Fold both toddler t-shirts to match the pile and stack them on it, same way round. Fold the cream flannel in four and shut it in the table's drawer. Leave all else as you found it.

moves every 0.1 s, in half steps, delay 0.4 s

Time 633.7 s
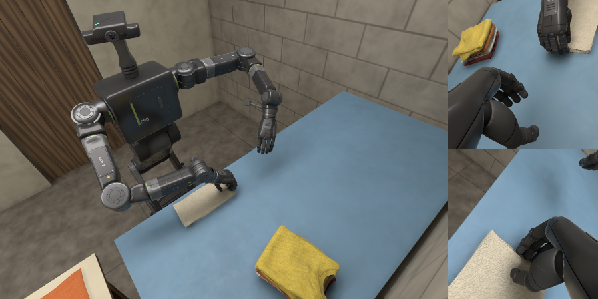C543 R481724425499600499582501558020t515528625i521563626m504562625r487562622l472565609e392669377 L526696460491600502520500598046t515484624i521423625m504422625r487423622l473420609e514632553

R494502496t500502500i500492499m500495500r500494499l500495500
R494502496t500501499i500490498m500494500r500494500l500495500
R496504496i500492498m500494500l500495500
R496504496m500494499r500497500l500495500
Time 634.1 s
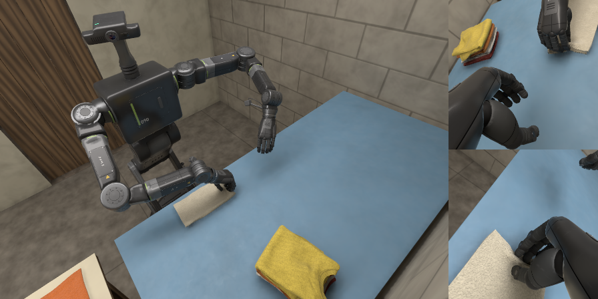C543 R480724425500600500582501558009t515532625i521558627m504556626r487553622l473558609e391669377 L526696460491600502520500598046t515484624i521423625m504422625r487423622l473420609e514632553

Rt501507499i499497499m500499499l500496500
Rt501515497i499494498m501498498
Rt502520494i499491496m501497497
Rt502520494i499490496m501495497
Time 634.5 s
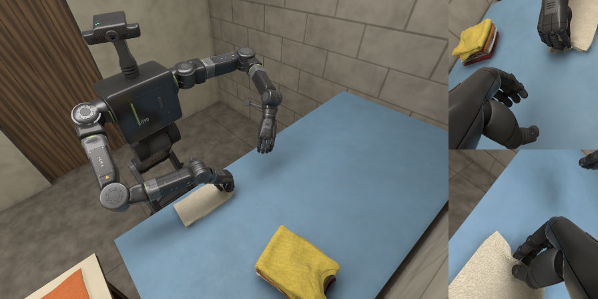C543 R480724424500600500582500558004t515531625i522550626m504550626r487548622l472552609e391669376 L526696460491600502520500598046t515484624i521423625m504422625r487423622l473420609e514632553

hold
R498502500
hold
hold
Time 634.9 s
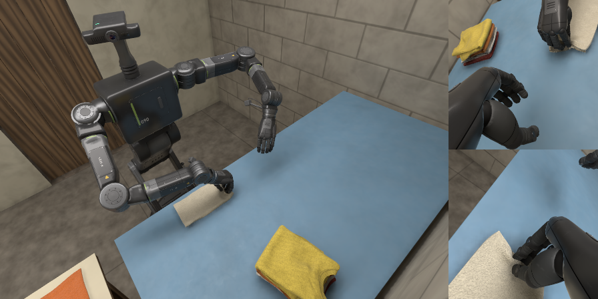C543 R480724424500600499582501558002t515534625i522550626m504552626r487547622l472549609e391669376 L526696460491600502520500598046t515484624i521423625m504422625r487423622l473420609e514632553

R498494500
R496488500
R494480498
R494472496502500498500
R492466494
R488464492502500496500
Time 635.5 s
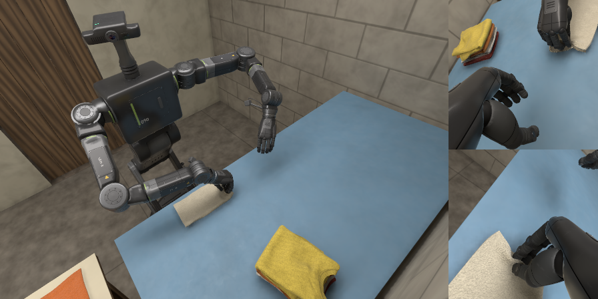C543 R479723424499600499582501558001t515535625i522551626m505552626r487547622l472549609e391669376 L526696460491600502520500598046t515484624i521423625m504422625r487423622l473420609e514632553

R484464491504500496500
R482466489504500496500
R482470487504500494500
R482472487504500494500
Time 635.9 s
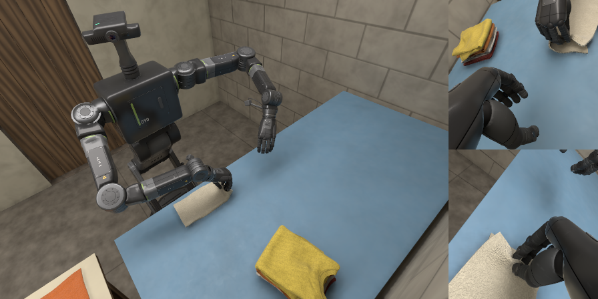C543 R478717423501600500582499558001t515535625i522551626m505552626r487547622l472549609e389667374 L526696460491600502520500598046t515484624i521423625m504422625r487423622l473420609e514632553

R482478489504500496500
R486482490504500496500
R490490494
hold
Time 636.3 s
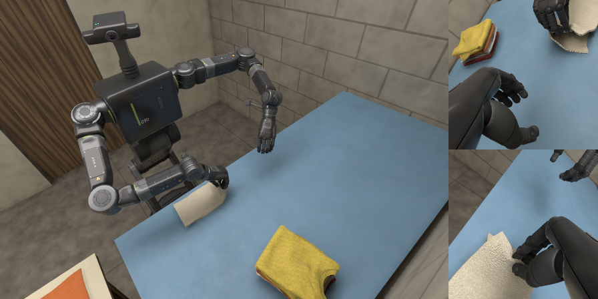C543 R475711421505600503582495557001t515535625i522551626m505552626r487547622l472549609e384665371 L526696460491600502520500598046t515484624i521423625m504422625r487423622l473420609e514632553

hold
R498498500
hold
R500500502
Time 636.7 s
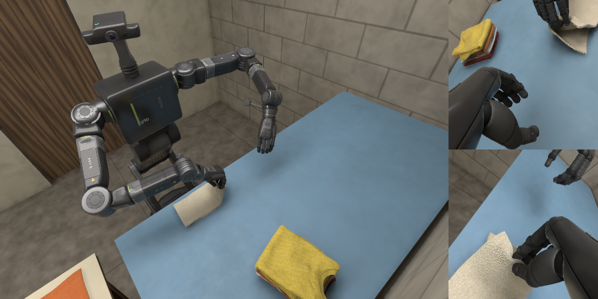C543 R473709420506600505582492557001t515535625i522551626m505552626r487547622l472549609e381665370 L526696460491600502520500598046t515484624i521423625m504422625r487423622l473420609e514632553

R504504504
R508510508498500502500
R512514510
R514518512496500504500
R514522510
R514522510496500504500
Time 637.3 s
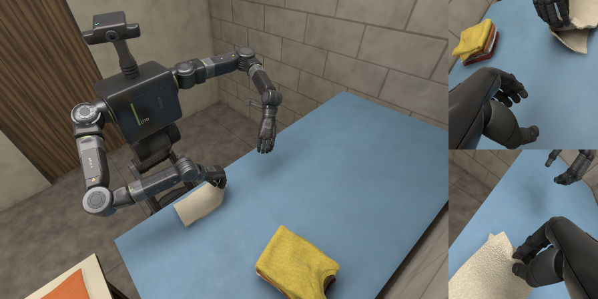C543 R474710421506600504582493557001t515535625i522551626m505552626r487547622l472549609e382665370 L526696460491600502520500598046t515484624i521423625m504422625r487423622l473420609e514632553

R512524510496500504500
R512524512494500506500
R510524508494500506500
R508520508496500506500
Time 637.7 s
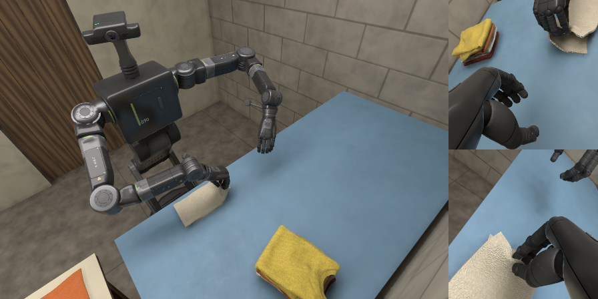C543 R477715422503600502582496557001t515535625i522551626m505552626r487547622l472549609e387667373 L526696460491600502520500598046t515484624i521423625m504422625r487423622l473420609e514632553

R506518506496500504500
R502512504
hold
R498498500500500500500
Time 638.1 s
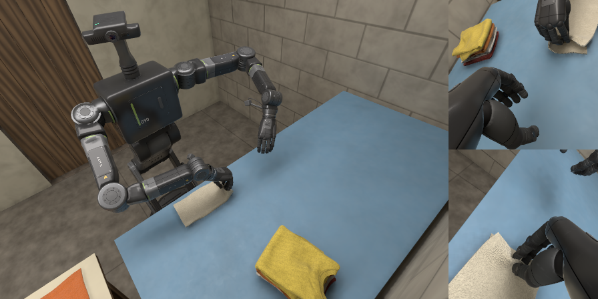C543 R480720424499600499582502558001t515535625i522551626m505552626r487547622l472549609e391668376 L526696460491600502520500598046t515484624i521423625m504422625r487423622l473420609e514632553

R498498500
hold
R500498500
R500498502500500502500t501510496i499497498m499501499r500506501l499506501
R502498502498500502500t500496499i499513501m499512500r499517501l498518501
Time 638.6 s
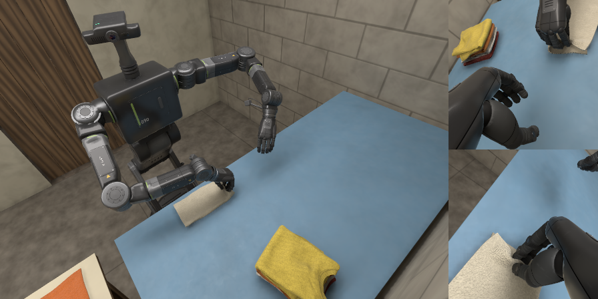C543 R480722425497600498582503558001t515535625i522551626m505552626r487547622l472549609e393668377 L526696460491600502520500598046t515484624i521423625m504422625r487423622l473420609e514632553

R502498502498500504500t500486500i499520500m500520501r499524500l500524500
R502498502496500504500t500484500i499520499m500516499r500520500
R502498504496500504500m500511499r501511499
R504498504496500504500t500496500i500505499m500504499l501504499
R504498504496500504500i500501500
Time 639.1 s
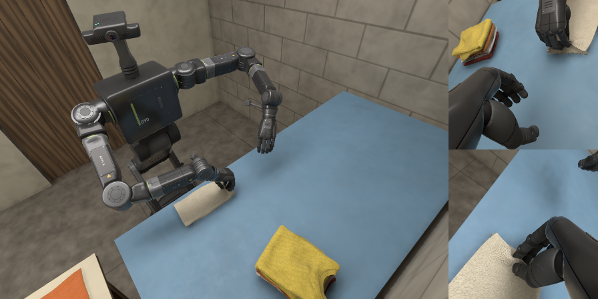C543 R481722425496600497582505558009t515535624i522557626m504559626r487558623l470560611e394668377 L526696460491600502520500598046t515484624i521423625m504422625r487423622l473420609e514632553

R502498504496500506500
R502498504
R502498504498500502500
hold
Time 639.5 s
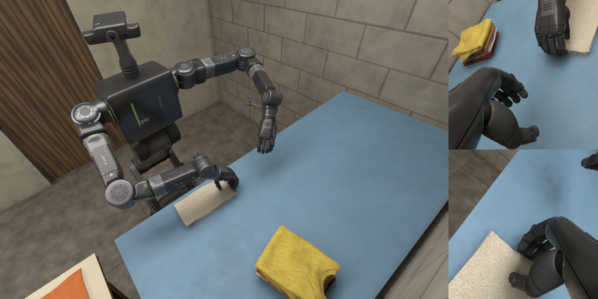C543 R482722426493600495581509557038t515520624i521573625m504573625r487573622l472575609e397667378 L526696460491600502520500598046t515484624i521423625m504422625r487423622l473420609e514632553

hold
hold
hold
R496500498
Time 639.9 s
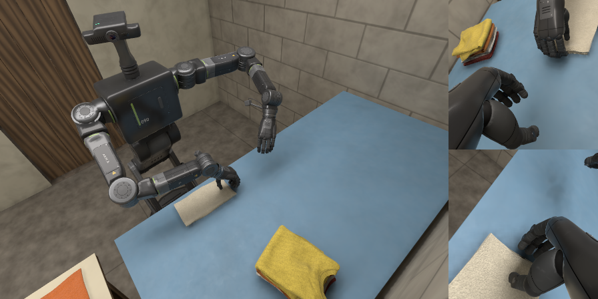C543 R483722426490599493581512557038t515521624i521573625m504573625r487573622l472576609e399666379 L526696460491600502520500598046t515484624i521423625m504422625r487423622l473420609e514632553

R496502498
R496506498
R496506498502502500500
R496506498502502498500
R496504498
hold
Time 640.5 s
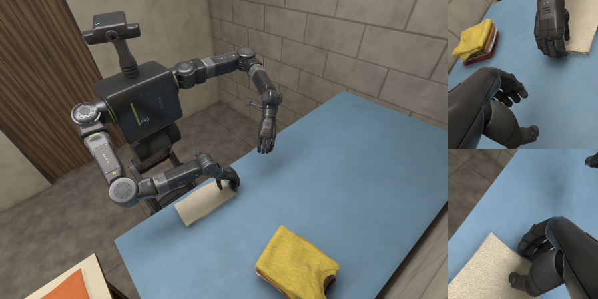C543 R482722426490599493581512557038t515521624i521573625m504573625r487573622l472576609e399667379 L526696460491600502520500598046t515484624i521423625m504422625r487423622l473420609e514632553

hold
hold
hold
R498500500
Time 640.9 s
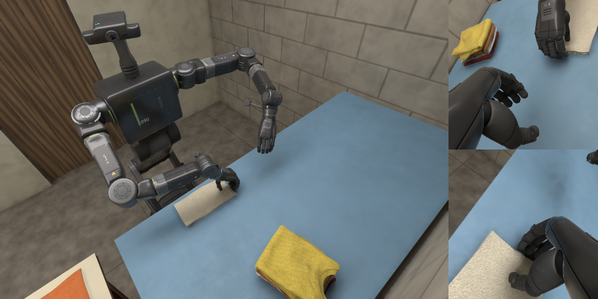C543 R482724426491599494582511556038t515521624i521573625m504573625r487573622l472576609e398667379 L526696460491600502520500598046t515484624i521423625m504422625r487423622l473420609e514632553

R496502500
R496504500
R496504500
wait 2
R498502498
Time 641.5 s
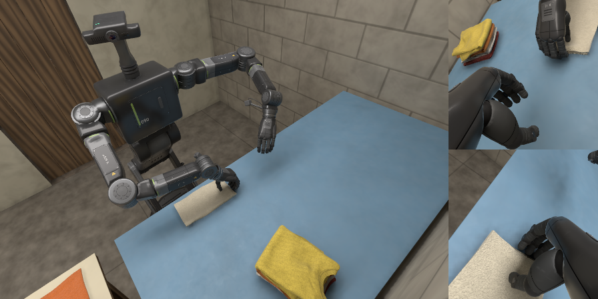C543 R482724426491599494582511557038t515521624i521573625m504573625r487573622l472576609e398668379 L526696460491600502520500598046t515484624i521423625m504422625r487423622l473420609e514632553

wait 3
Rt500499500i500500501
hold
R496504498
R496504498
Rt500503500i500496500m500498500r500497500l500497500
Rt500505500i500494500m500496500r500495500l500494500
R494504496498500502500i500493499m500496500r500495500
R492502496498498504500t500505500i500493499m500496500r500495500l500495500
R492502494496498504500t500505500i500494500m500496500r500495500l500495500
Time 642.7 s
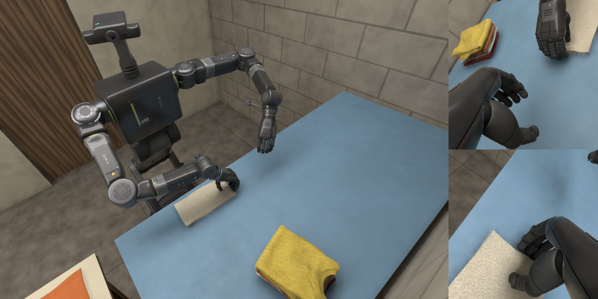C543 R482724426492599494582510557036t515521624i521572626m504572625r487572622l472574609e397668379 L526696460491600502520500598046t515484624i521423625m504422625r487423622l473420609e514632553

R494502496496500504500t500504500i500496500m500496500r500495500l500495500
R494502494t500504500i500495500m500496500r500495500l500495500
R492502494498500504500t500505500i500494500m500496500r500495500l500495500
R492500492498500504500t500505500m500496500r500495500l500495500
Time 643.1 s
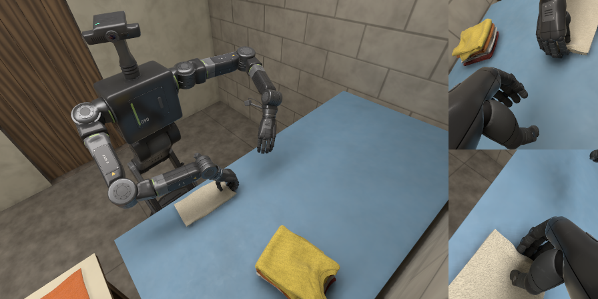C543 R481724425490599493581513557024t515527624i521563625m504567625r487565622l472567609e398668379 L526696460491600502520500598046t515484624i521423625m504422625r487423622l473420609e514632553

R492502494496500504500t500505500i500495500m500496500r500495500l501495500
R492502494496500504500t500505500i500494500m500496500r500494500l501495500
R492502494t500506499i500493499m500495500r500494500l500495500
R492502494498500504500t500507499i500492499m500495500r500494500l500495500
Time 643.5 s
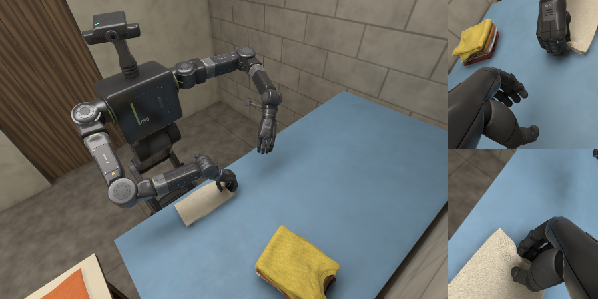C543 R480724425487599492581515557015t515531625i521559626m504562625r487560622l472561609e398667379 L526696460491600502520500598046t515484624i521423625m504422625r487423622l473420609e514632553

R494502494t500503499m500495500r500494499l500495500
R494502494498500502500i500496499m500494500r500494499l500495500
Rm500494499l500495500
R496500496m500494499
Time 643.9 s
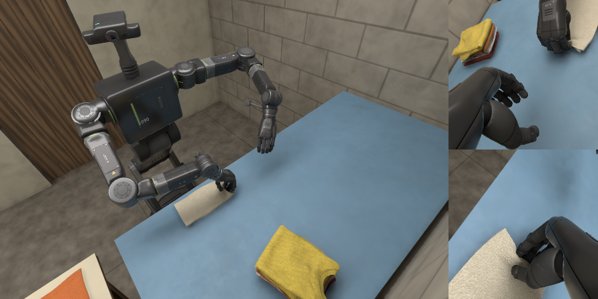C543 R479724424485598490581518557010t515532625i521556627m504558626r487553622l472555609e398666379 L526696460491600502520500598046t515484624i521423625m504422625r487423622l473420609e514632553

Rm500494499
Rm500494499
R498502498t500511498i499494498m500498499r500499500
Rt501518496i499491497m501497498
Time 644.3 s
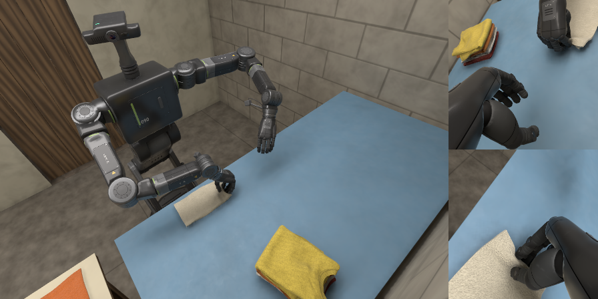C543 R479724424484598489580519557009t515529625i521552626m504553626r487548621l472549609e399666379 L526696460491600502520500598046t515484624i521423625m504422625r487423622l473420609e514632553

Rt502525493i499488496m501495497
Rt502525492i499488495
R498502498500500500500m500494497
hold
hold
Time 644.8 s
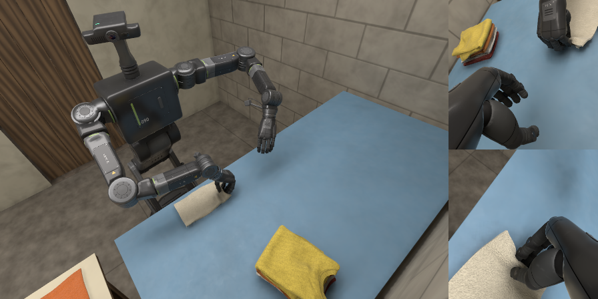C543 R479724423484598489580519556007t515530626i521550626m504552626r487548622l472549609e399666379 L526696460491600502520500598046t515484624i521423625m504422625r487423622l473420609e514632553

R498494500
R496488498
R496480498
R494474496500500498500
R492468496502500496500
R490466492504500496500
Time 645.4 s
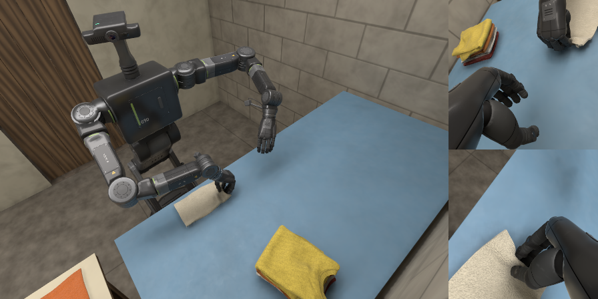C543 R479724423484598489580520557005t515531625i522551626m503551626r487548622l472549609e399666379 L526696460491600502520500598046t515484624i521423625m504422625r487423622l473420609e514632553

R486464490504500496500
R484464489504500494500
R480466487506500492500
R478470485506500492500
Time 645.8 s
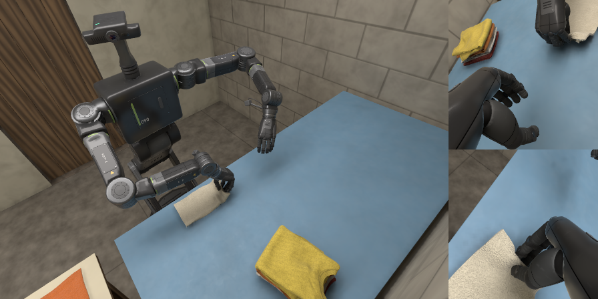C543 R478719423485598490580518557005t515532625i522551626m503551626r487547622l472549609e397664376 L526696460491600502520500598046t515484624i521423625m504422625r487423622l473420609e514632553

R478472485506500492500
R478474487506500492500
R480480489506500494500
R484484491504500494500
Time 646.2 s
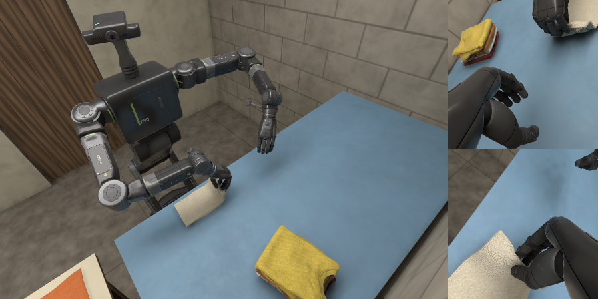C543 R475713420490599493581512557005t515532625i522552626m503551626r487547622l472549609e391662372 L526696460491600502520500598046t515484624i521423625m504422625r487423622l473420609e514632553

R490490492
hold
R498498500502500500500
hold
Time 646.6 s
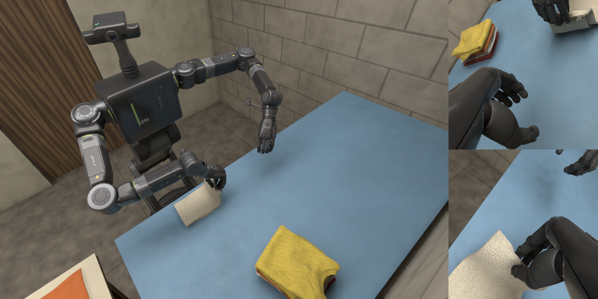C543 R471708418495600496582506557005t515532625i522552626m503552626r487547622l472549609e385662370 L526696460491600502520500598046t515484624i521423625m504422625r487423622l473420609e514632553

R498498500
hold
hold
hold
